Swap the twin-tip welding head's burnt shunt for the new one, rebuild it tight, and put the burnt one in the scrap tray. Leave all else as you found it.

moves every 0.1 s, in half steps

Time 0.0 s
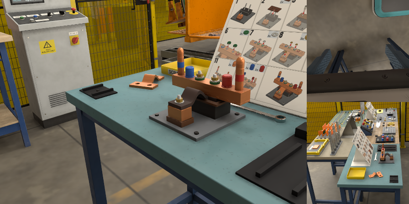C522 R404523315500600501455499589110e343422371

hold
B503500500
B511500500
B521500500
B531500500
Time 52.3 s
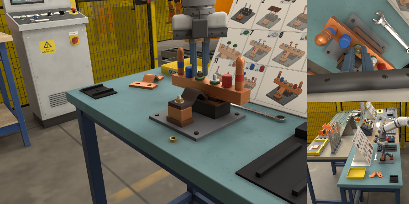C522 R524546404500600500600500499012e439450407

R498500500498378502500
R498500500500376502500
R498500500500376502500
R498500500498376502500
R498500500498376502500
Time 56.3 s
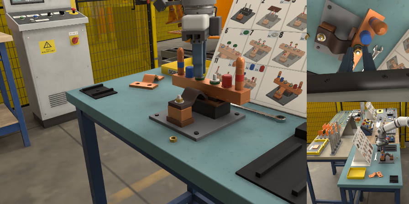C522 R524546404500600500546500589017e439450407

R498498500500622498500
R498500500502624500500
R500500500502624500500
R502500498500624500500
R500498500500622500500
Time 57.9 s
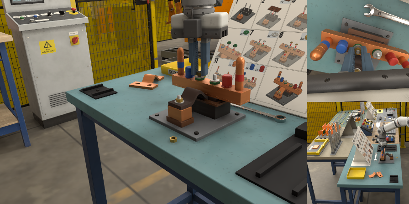C522 R524546404500600500591500458012e439450407

R498498500498378500500
R498498500498378500500
R498498500498376500500
R498498500498376502500
R498498500498376502500
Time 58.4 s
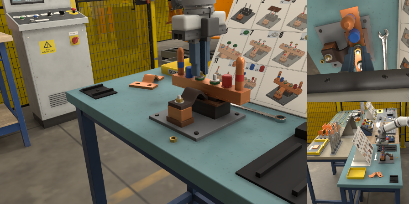C522 R524546404501600500580500560012e439450407

R498498500498378502500
R498498500498378502500
R498498500498376502500
R498498500498376500500
R498498498500376500500
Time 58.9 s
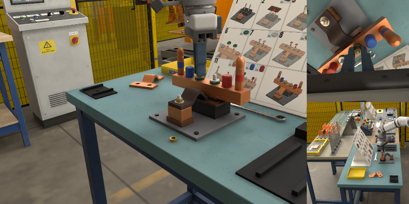C522 R524546404500600500483500599012e439450407

R498498498498376502500
R498498498498376502500
R498498498498378500500
R498498498498378500500
R498498498498376500500
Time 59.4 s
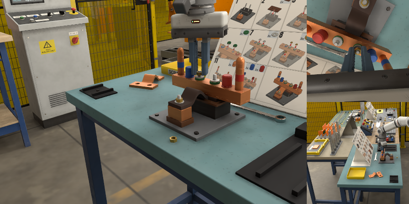C522 R524546404500600500409500541012e439450407

R498498498498376500500
R498498498498376500500
R498498498498376500500
R498498498498378500500
R500498498498378500500
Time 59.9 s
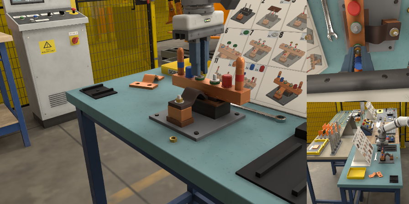C522 R524546404500600500429500430012e438449407

R500498498498384500510
R500498498498424500505
hold
R500498500500496500500
R500500500500508500500
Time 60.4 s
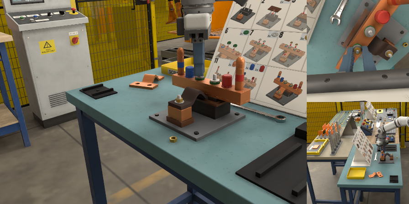C522 R524546404500600500476500403017e438449407

R500500500500548500500
R500500500500592500500
R500500500502618500500
R498500500502624500500
R498500500500624500500
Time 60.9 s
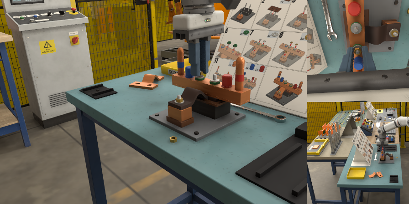C522 R524546404500600500416500446017e439450407

R500498500500624500500
R500500500500624500500
R500500500502624500500
R500500500500622500500
R500500500500622500500
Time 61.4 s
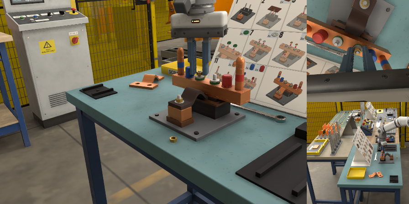C522 R524546404500600500413500549017e439450407

R500500500500624500500
R498500500502624498500
R500498500502624498500
R500498500500624500500
R500498500500622500500
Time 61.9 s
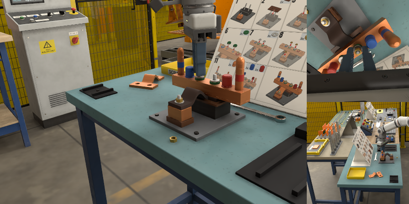C522 R524546404500600500504500600017e439450407

R500500500502622500500
R498500500502624500500
R500500498502624500500
R500500500500624500500
R500498500500624500500
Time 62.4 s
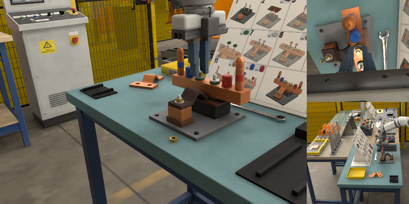C522 R524546404500600500590500543017e439450407

R500500500500622500500
R500500500500622498500
R500500500500624498500
R498498500502616498483
R500500500502574500500
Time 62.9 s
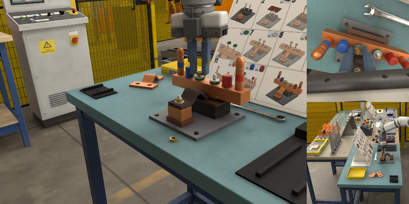C522 R524546404500600500581500441016e438450407

R500500500500530500500
hold
hold
hold
R500500500500454500500
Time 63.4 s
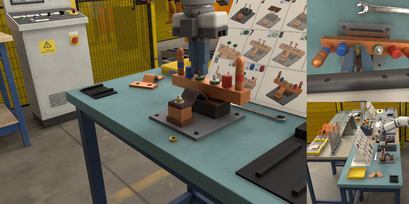C522 R524546404500600500574500432012e439450407

R500500500500410500500
R500500500500388500500
R498498500500388502500
R498498500498386500500
R498498500498386500500
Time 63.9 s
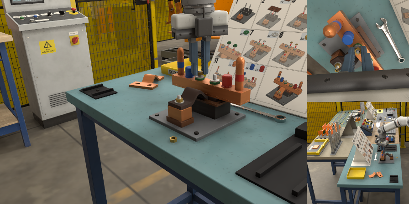C522 R524546404501600500597499524012e438449407

R498498500498386500500
R498498500498386502500
R498498500498386502500
R498498500498386502500
R498498500500386502500
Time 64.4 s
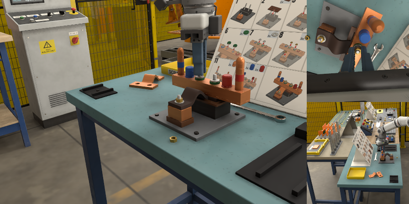C522 R524546404500600500532500595012e438450407

R498498500498386502500
R496498501498388500500
R496498499498388500500
R498498498498386502500
R498498498498386502500
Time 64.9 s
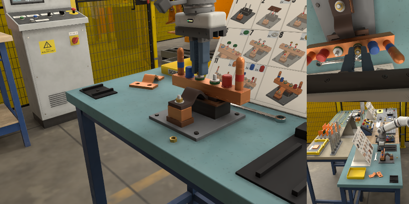C522 R524546404500600500437500578012e439450407

R498498498498386500500
R498498498498386500500
R498498498498386500500
R498498498498386500500
R498496498498386500500
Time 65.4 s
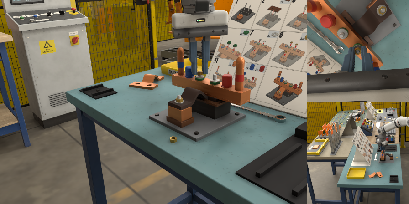C522 R524546404500600500400500498012e438449407

R498496498498386500500
R498496498498386500500
R500498498498394502500
R500496498500432502500
R500492498500472500500
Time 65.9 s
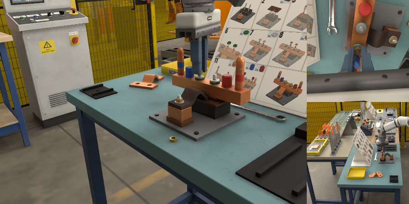C522 R524545404500600500439500420012e439450407

hold
R500496500
hold
hold
R498484500500502500500
R493470497500508500500
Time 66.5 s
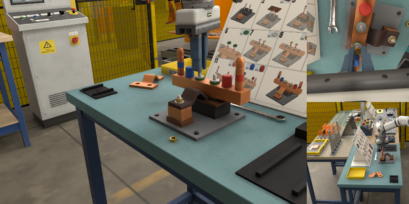C522 R524542404500600500439500421012e438449407

R471472484500536500500
R445488468500568500500
R427506456502592500500
R416520454502604500500
R418538454500608500500
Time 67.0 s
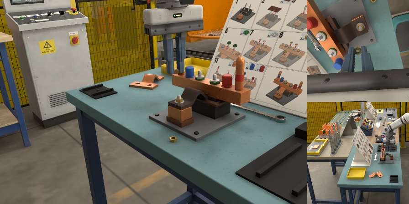C522 R508543395501600500402501478012e428440404

R423552457500610500500
R434568463500610502500
R447578472500608502500
R465582481500600500500
R480578489500586500500
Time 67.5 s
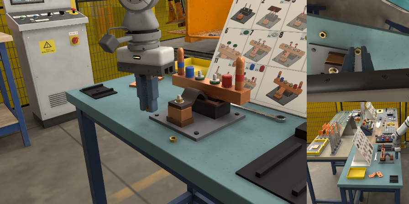C522 R494561387500600500424500565012e426439400

R491560495500558500500
R498540498500530500500
R498520500
hold
R500502500500500500500
hold
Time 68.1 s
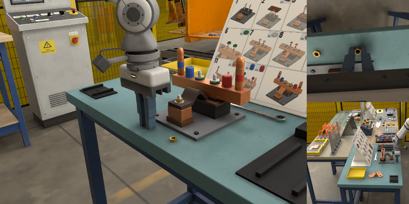C522 R494568387500600500439500579012e430442399

R500502500500500500510
R500502500500500500509
hold
hold
R500498500500502500500
R500486500500522500500
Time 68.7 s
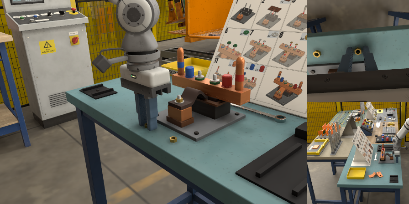C522 R494569387500600500439500579021e430443399

R500472500500548500496
R502462500500576500500
R504462499500598500500
R508464499500608498500
R510466500502610498500
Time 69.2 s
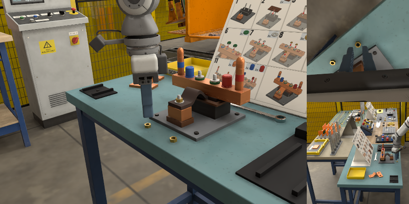C522 R494560387500600500503500600017e426439399

R512466500502610500500
R514466500502612500500
R520468499500612500500
R522470499500612500500
R526476500500612500500
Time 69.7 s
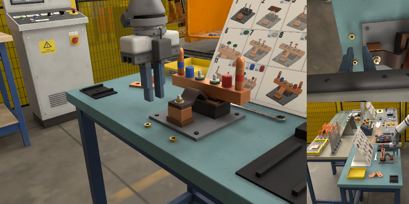C522 R499552387500600500585500553017e425438400

R528478500500610500500
R530482499502610500500
R532484499502612498500
R534490499500612498500
R535498501500606500500
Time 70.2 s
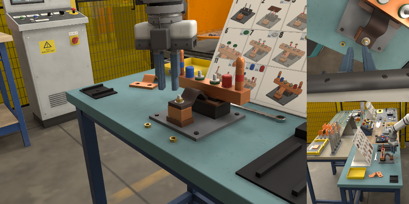C522 R506548387500600500595500467017e428441400

R526510500500588500500
R516518500500564500500
R506514499500534498500
hold
hold
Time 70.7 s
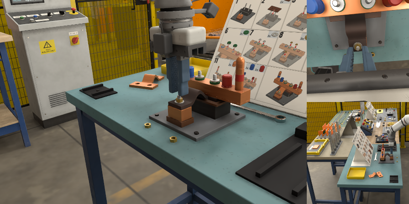C522 R511550387500600500561500421017e432444399

hold
R500508500
R500516500
R500522500
R500520500500500500483
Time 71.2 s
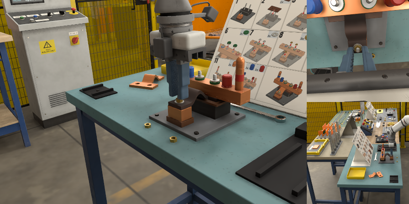C522 R511553387500600500561500421017e433445399

R500514500
hold
hold
R500500500500492500500
R500500500500452500500
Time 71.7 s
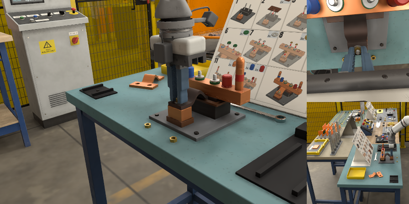C522 R511555387500600500563500422012e433445399

R500500500500410500500
R500500502498386502500
R500500502498382502500
R500500502500382500500
R498500502500380500500
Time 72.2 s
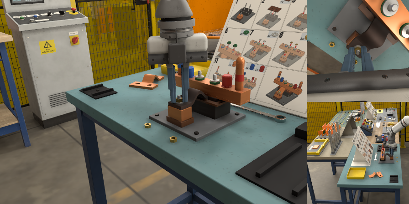C522 R511555387500600500600500492012e433445399

R498500502500380502500
R498500502500382502500
R498500502500382502500
R496500501498382502500
R496500501498380502500
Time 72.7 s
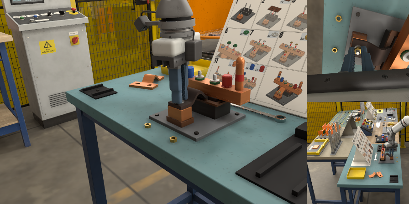C522 R511555387500600500547500588012e433445399

R496500501498380502500
R496500501498382502500
R496500499498382502500
R496500499498382502500
R496500499498380502500
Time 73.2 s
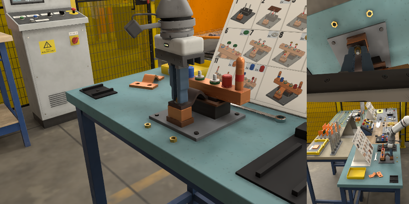C522 R511554387500600500447500585012e433445399

R496500499498380500500
R497500496498382500500
R497500496498382500500
R497500496498382500500
R497500496498382500500
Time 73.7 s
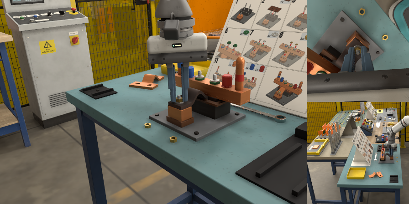C522 R511554387500600501400500496012e433445399

R499500496498382500500
R499500496498380500500
R499500496498388500510
R500500498498428500505
R500500498498470500500
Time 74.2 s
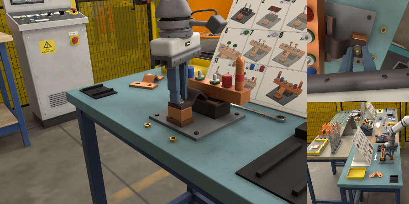C522 R511554387500600501444500417022e433445399

R500498500
hold
hold
R500500500500510500500
R500500500500550500500
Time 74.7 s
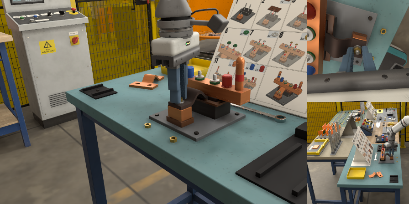C522 R511554387500600500444500417017e433445399

R500500500500594500500
R500500500500618500500
R500500500500622500500
R500500500500622498500
R500500500500624498500
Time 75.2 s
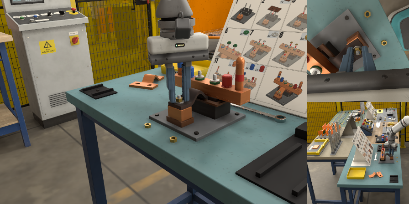C522 R511554387500600500400500498017e433445399

R500498500502624500500
R500498500502624500500
R500500498500624500500
R498500500500622500500
R500500500500622500500
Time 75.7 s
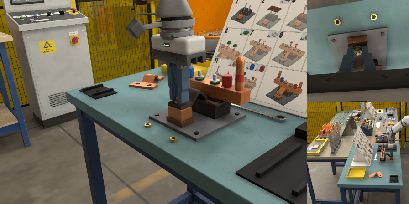C522 R511554387500600500452500588017e433445399

R500500500502624500500
R500500500502624498500
R498500500500624498500
R500498500500622500500
R500498500502622500500
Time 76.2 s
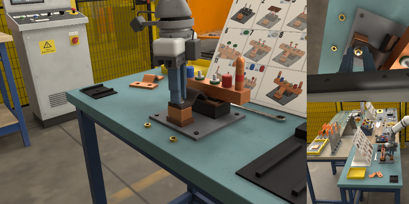C522 R511554387500600500556500583017e433445399

R500500500502624500500
R500500500500624500500
R500500500500624500500
R500500500500624500500
R498500500500624498500
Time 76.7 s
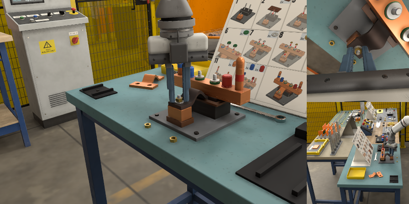C522 R511554387500600500599500489017e433445399

R500500500500622498500
R500500500502622498500
R500498500502616500483
R500498500500576500500
R500500500500530500500
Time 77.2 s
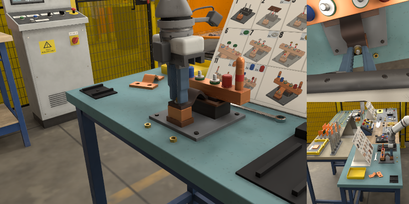C522 R511554387500600500550500413017e433445399

R500500500
hold
hold
hold
hold
R500500500500454500500
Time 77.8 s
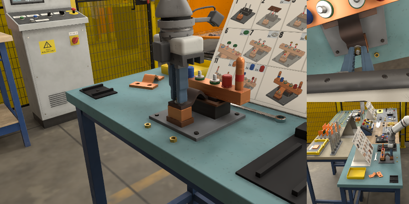C522 R511554387500600500547500412012e433445399

R500500500500408500500
R500500500498384500500
R500500500498382500500
R500500500500382500500
R498500500500382502500
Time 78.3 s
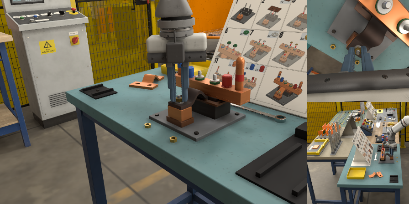C522 R511554387500600500599500483012e433445399

R498500500498382500500
R498500500498380500500
R498500500498380502500
R498500500500382502500
R498500500498382502500
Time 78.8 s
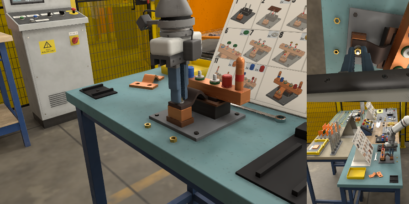C522 R511554387500600500555499583012e433445399

R498500500498382502500
R498500500498382502500
R498500500498382502500
R498500498500380500500
R498500498498380500500
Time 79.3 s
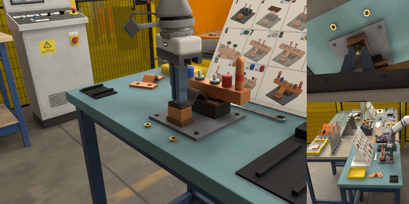C522 R511554387500600501455500589012e433445399

R498500498498382500500
R498500498498382502500
R498500498498382502500
R498500498498382500500
R498500498498382500500
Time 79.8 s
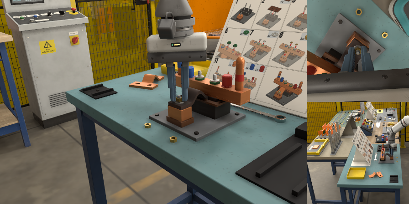C522 R511554387500600500400500506012e433445399

R498500498498382500500
R498500498498382500500
R500500498498382500500
R500500498498380502500
R500500498498388502510
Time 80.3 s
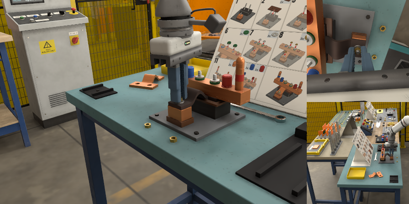C522 R511554387500600500445500416012e433445399

R500500498500428500505
R500500498500472500500
hold
R500500500500508500500
R500500502500548500500
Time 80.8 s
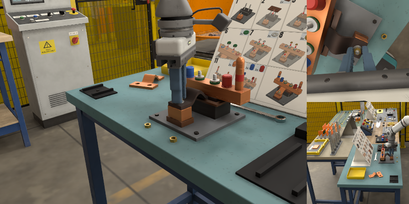C522 R511554387500600500460500408017e433445399

R500500500500594500500
R500498500500618500500
R498498500500622500500
R498500500500624500500
R500500500500624500500
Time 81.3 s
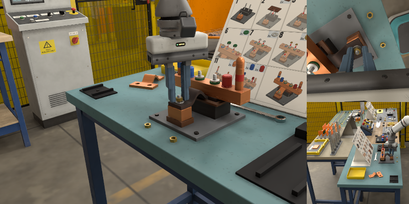C522 R511554387500600500401500488017e433445399

R500500500500624498500
R500500500500622498500
R500500500500622500500
R500500500502624500500
R500500500502624500500
